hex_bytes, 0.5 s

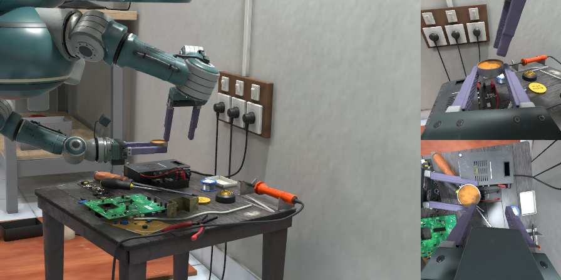R -73 350 1740, -14 94 31, 92 0 40, 58. L -125 386 1746, 94 1 34, 34 0 -94, 46. Camera 504, 1 20 98, 100 -3 0

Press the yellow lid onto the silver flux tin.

34589B93D94A7814354528028038018008008008C6
